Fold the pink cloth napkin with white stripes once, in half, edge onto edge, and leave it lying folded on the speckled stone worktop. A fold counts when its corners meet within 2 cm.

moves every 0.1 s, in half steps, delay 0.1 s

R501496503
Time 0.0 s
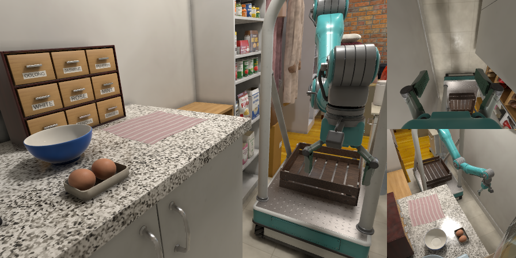C520 R569575367500600500418500557096

R500486504491500504500
R495470509479500508500
R487450518473502514500
R474428527472502516487
R460422539475502515500
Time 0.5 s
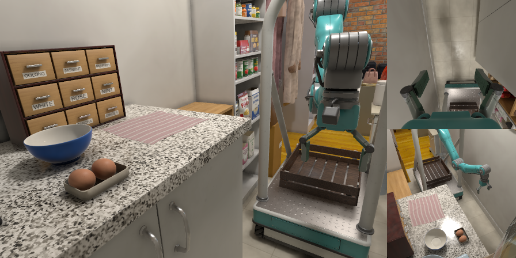C520 R566565370491598482418503557096

R445428548477504514470
R434440556483504513500
R428452561488504512460
R424464564491504511467
R421474564495504509469
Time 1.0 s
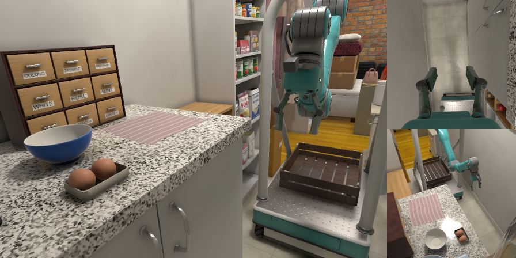C520 R548550386478592467419502559050

R419480563498504508500
R418484565500504507482
R418490565501504505500
R418494565502504504500
R418496565505502503500
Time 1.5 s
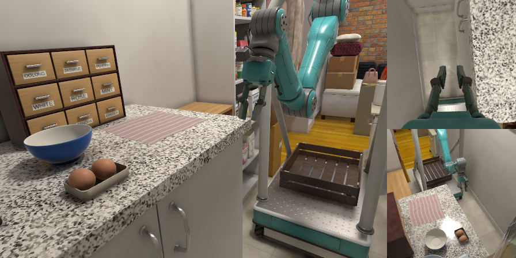C520 R525547403473591468422498562024

R417498567505502503500
R418502565506504501500
R418506565507504497500
R419510563508504495500
R420512562509502494500
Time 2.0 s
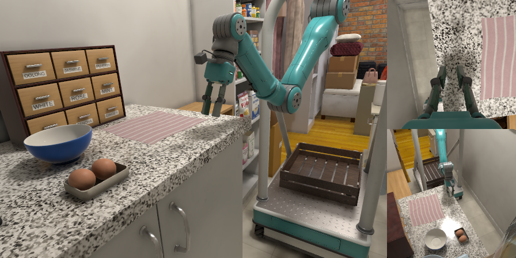C520 R502548421473593474423496564024

R432514555507502492500
R445514544507502492500
R467512527506502494500
R487504513
hold
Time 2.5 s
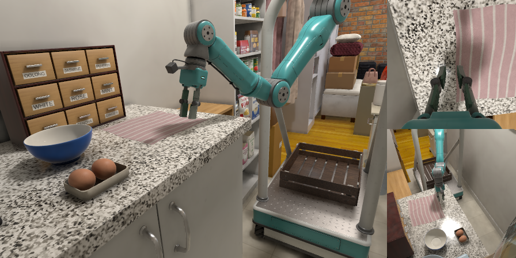C520 R489552431479596479424497565024

R502498501
hold
hold
R502496501
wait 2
R503494502
hold
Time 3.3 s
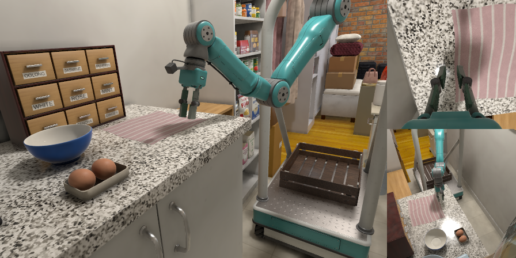C520 R489552431479595479424497565024

hold
hold
R487512499503500495500
R473526498509500489500
R476534497510500487500
R488536497509500489500
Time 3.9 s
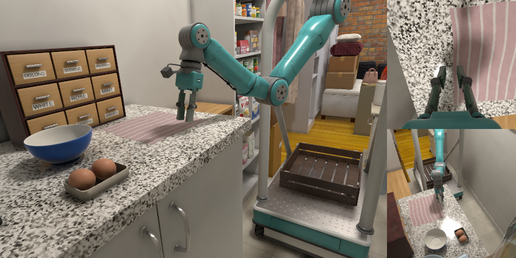C520 R485556431484597483424498565024

R496532500506500494500
R499520502
R502510501500500500500
R502510501
R502510501500500500491
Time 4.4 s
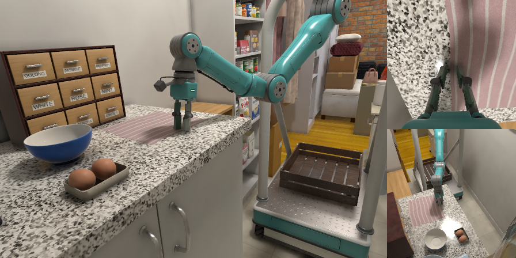C520 R484561430488598487424499565024

hold
hold
hold
hold
hold
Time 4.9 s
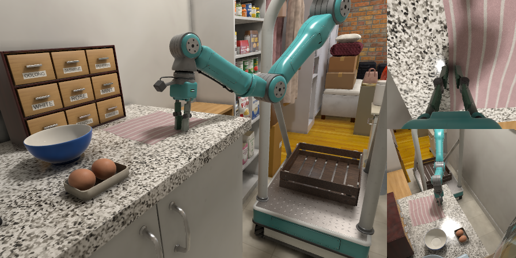C520 R484561430488598487424499565015

R504510500498500499492
hold
hold
R502510501
R502510501500500500495
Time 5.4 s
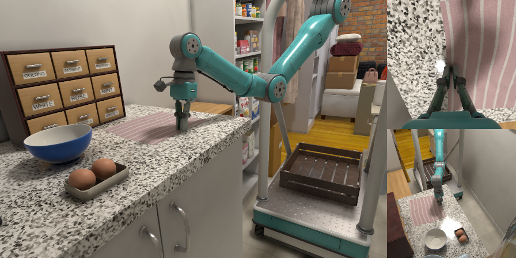C520 R484561430488598487424499565006

hold
hold
hold
R502500504496500495500
R498484508488500488500
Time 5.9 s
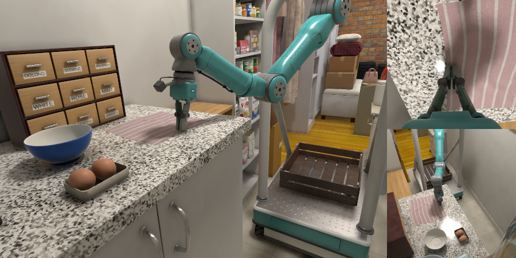C520 R484561430488598487424499564002

R488474516483500482500
R477470526478498478500
R470476531476498474500
R466486533476500474500
R466490533477500472500
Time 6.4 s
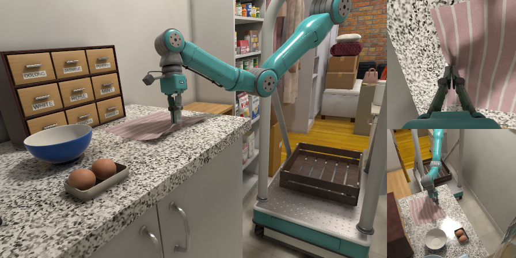C520 R478557436508595470426526562001

R469492532477500472500
R468494534483500478500
R464496537489500487500
R471496529495500492500
R489496514
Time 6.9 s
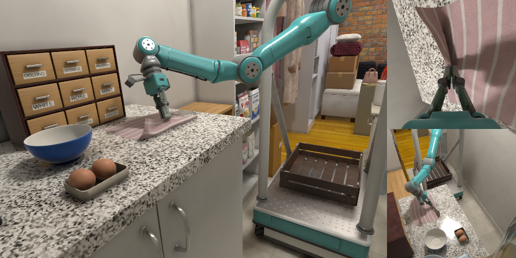C520 R468556445526586455433550556001

R500496504
hold
hold
hold
R482500515506500509500
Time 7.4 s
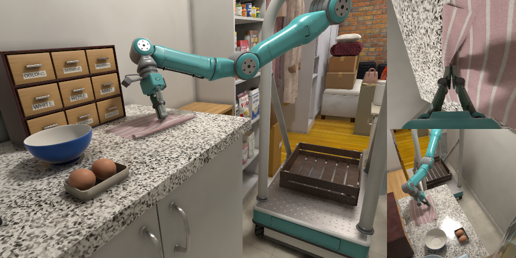C520 R467556446527585455434550556001

R460502527515500518500
R450504535519500523500
R447506538521500527500
R445504541521500527500
R446500542521500527500
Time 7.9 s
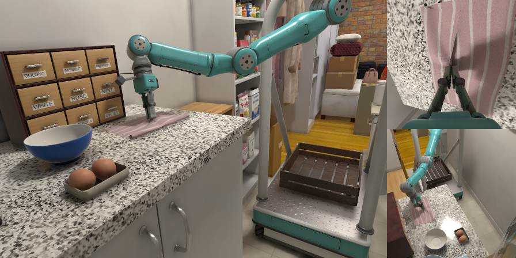C520 R453558455508595470426526562001

R449498542521502527500
R455498540520502524500
R464496532516500519500
R475496522512500514500
R487496513506500509500
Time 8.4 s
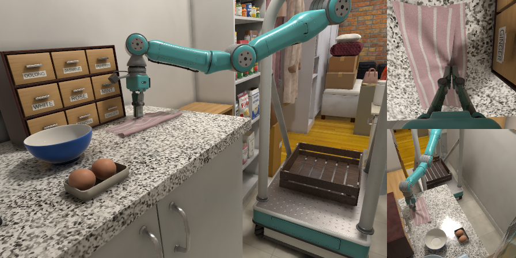C520 R442558465490599486423501564001

R497496505
hold
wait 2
R502496501500500500516
hold
hold
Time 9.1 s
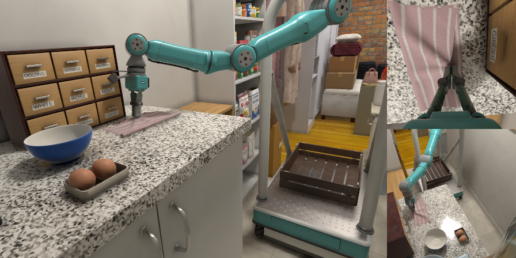C520 R441558465489599487423500564003

hold
hold
hold
R506486501
R514466504
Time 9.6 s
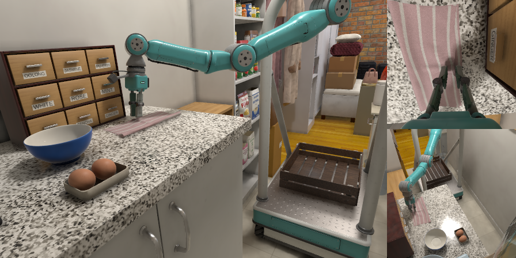C520 R441557466489599487423500564018

R523444505499500502526
R533428504
R535424500500500500540
R526428499501500498540
R516448500501500498540
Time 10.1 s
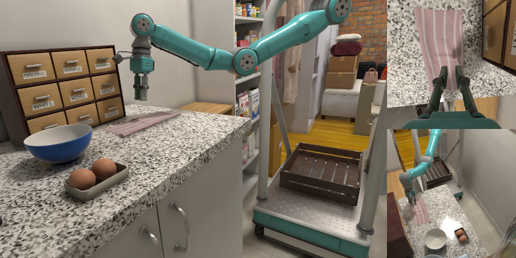C520 R448540466488598487423499564023

R509474501500500500540
R504492500500500500531
hold
hold
hold
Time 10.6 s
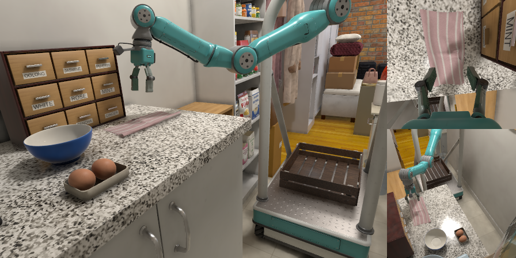C520 R449537466488598487424499564070

hold
hold
hold
hold
hold
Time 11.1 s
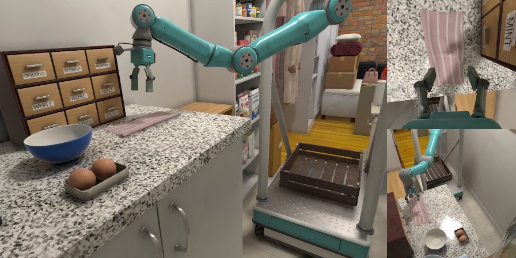C520 R449537466488598487423499564070

hold
hold
hold
hold
hold
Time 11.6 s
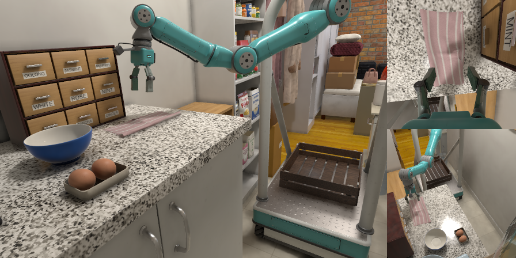C520 R449537466488598487423499564070

done
